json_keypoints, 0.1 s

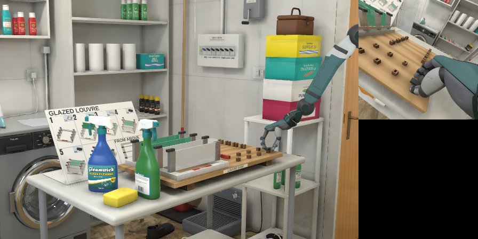R 314 -444 72, 34 -3 -94, 7 -100 5, 24, tips 15 27 124, 21 66 125, 4 67 125. Base. Camera 1931 664 520, -68 -71 -17, -72 69 1
{"arm": {"points": [273.7, -440.7, 185.4, 312.6, -422.0, 71.2, 315.6, -466.2, 73.6], "thumb": [15.0, 27.2, 124.1], "index": [21.1, 66.4, 125.1], "middle": [3.5, 66.6, 125.2]}, "base": [0.0, 0.0, 0.000]}

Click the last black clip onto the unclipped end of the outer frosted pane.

{"arm": {"points": [274.1, -440.8, 185.1, 313.1, -426.9, 71.1, 315.4, -461.8, 73.0], "thumb": [15.0, 32.2, 124.1], "index": [21.1, 62.4, 125.1], "middle": [4.6, 61.6, 125.1]}, "base": [-0.2, 0.0, 0.000]}
